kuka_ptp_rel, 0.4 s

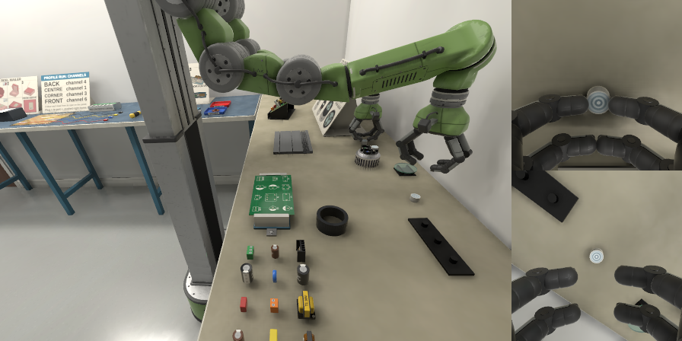R joints 7 22 44 38 132 131 -6, 616 -262 106, 0 0 -100, -66 75 0, 29, tips 18 -23 130, 18 23 131, -18 23 130, -18 -23 131. L joints -9 20 32 42 39 -116 46, 596 116 13, 0 0 -100, -100 2 0, 15, tips 18 17 131, 18 -15 131, -18 -7 128, -18 7 128. Torso joints 774. Base. Camera 273 -784 413, -12 85 -51, 99 9 -8

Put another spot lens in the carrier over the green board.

R: PTP_REL {A1 0.03, A2 -0.51, A3 1.70, A4 -1.89, A5 0.81, A6 -1.21, A7 0.77}
R: GRIP(28.9)
L: PTP_REL {A1 -3.05, A2 -2.02, A3 4.01, A4 3.29, A5 4.63, A6 -8.09, A7 7.70}
L: GRIP(0.7)
L: SET_thumb({thumb_x 0.0, thumb_y 2.1, thumb_z 0.8})
L: SET_index({index_x 0.0, index_y -2.8, index_z 1.2})
L: SET_middle({middle_x 0.0, middle_y -2.9, middle_z 0.9})
L: SET_ring({ring_x 0.0, ring_y 2.6, ring_z 1.3})
SET_torso({t1 0.9})
